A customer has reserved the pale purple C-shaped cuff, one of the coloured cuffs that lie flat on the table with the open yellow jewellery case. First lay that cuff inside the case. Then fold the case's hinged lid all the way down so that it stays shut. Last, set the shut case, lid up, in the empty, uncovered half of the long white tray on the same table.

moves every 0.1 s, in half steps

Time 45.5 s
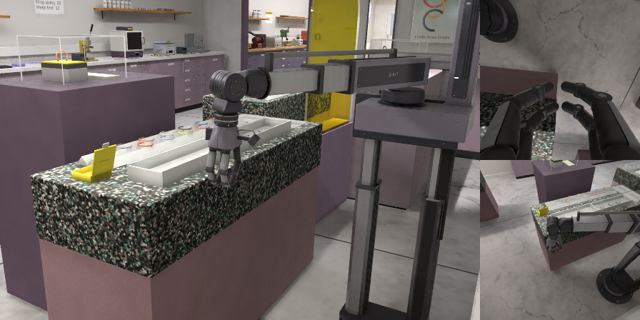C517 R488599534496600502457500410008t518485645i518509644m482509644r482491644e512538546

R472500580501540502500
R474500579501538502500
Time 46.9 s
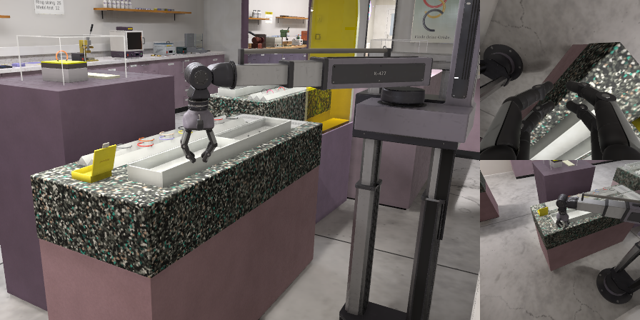C517 R469599589499600508401500484019t518482647i518517647m482517647r482483647e493538593

R471500579502538499500
R472500580502540499500
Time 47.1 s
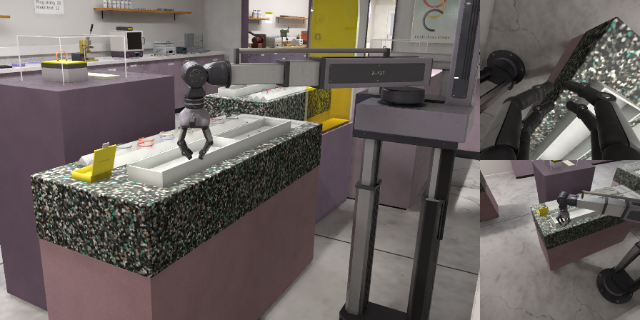C517 R465599599501600508400501501019t518482647i518517647m482517647r482483647e490538599

R472500580503540501500
R472500580503540501500
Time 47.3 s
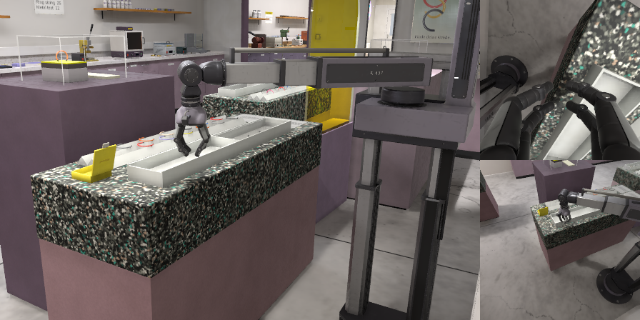C517 R462599608502600509401500516019t518482647i518517647m482517647r482483647e486538606

R472500580503540501500
R471500579502540499500
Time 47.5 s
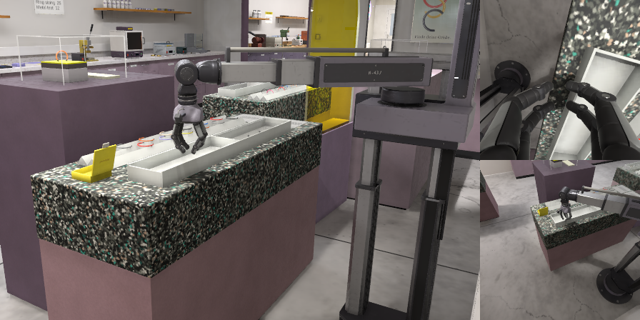C517 R459599616503600509404500529019t518482647i518517647m482517647r482483647e483538613

R471500579502540499500
R472500580502540499500
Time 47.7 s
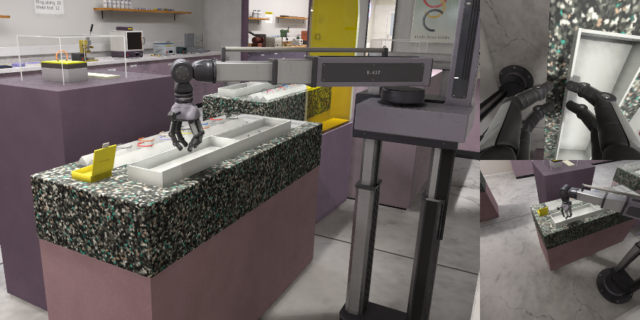C517 R457599622504600509408501540019t518482647i518517647m482517647r482483647e479538620

R472500580503540501500
R472500580503540501500
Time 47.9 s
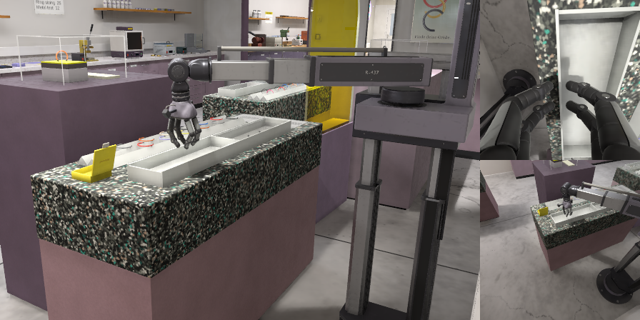C517 R454599630506599509415500552019t518482647i518517647m482517647r482483647e476538627

R472500580502540499500
R471500579502538499500
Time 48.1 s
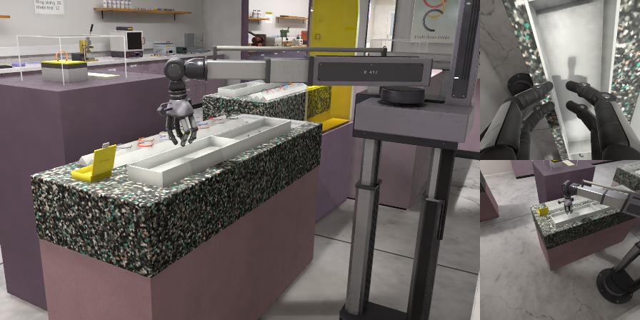C517 R451599640508599508426500567019t518482647i518517647m482517647r482483647e472538635

R471500579502538499500
R472500580502540499500
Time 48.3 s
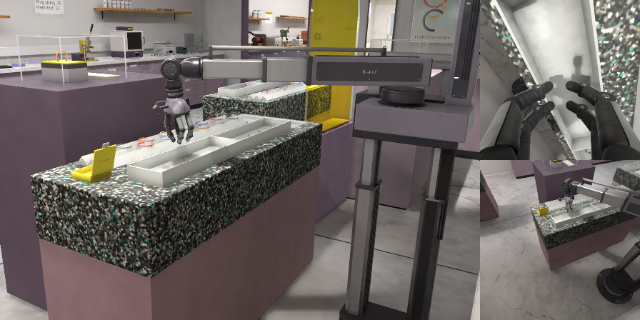C517 R448599649509599507436500576019t518482647i518517647m482517647r482483647e468538642

R472500580502540499500
R473500578502538499500
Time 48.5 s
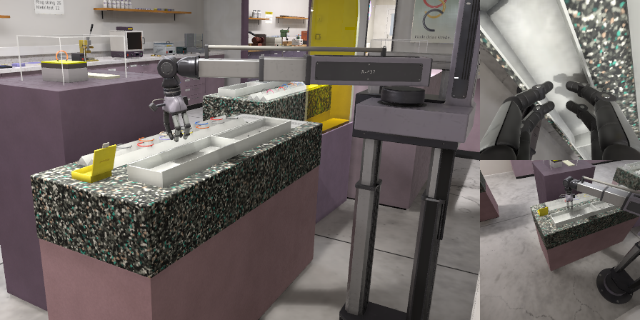C517 R445599657510599506447500585019t518482647i518517647m482517647r482483647e464538650

R472500580502540499500
R473500582500540500500
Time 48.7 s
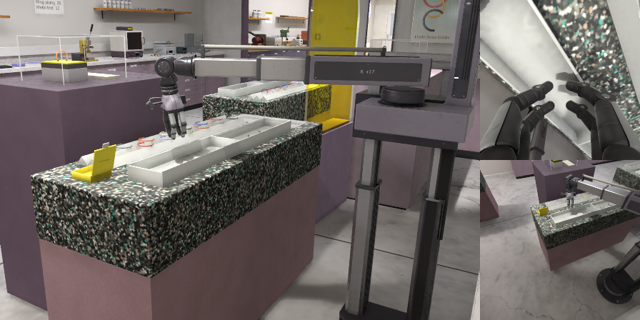C517 R443599663511599505456500590019t518482647i518517647m482517647r482483647e461538658

R470500581500540500500
R472500580502540499500
